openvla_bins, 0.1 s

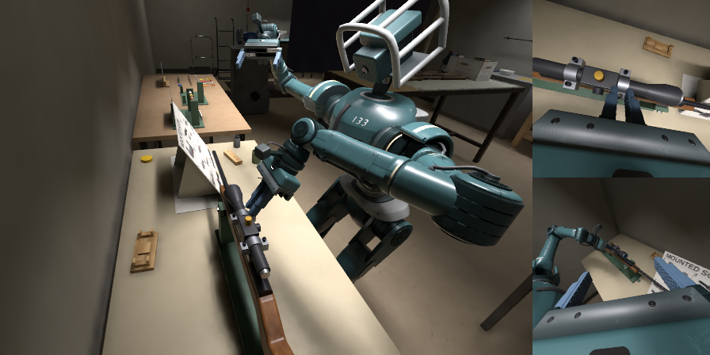R -30 -360 827, -19 80 -57, -98 -10 18, 110. L -31 69 602, -58 77 27, -34 -54 77, 14. Base. Camera 629, 7 -83 -55

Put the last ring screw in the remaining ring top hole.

128 128 128 128 128 128 255 130 125 127 128 128 128 32 128 128 128
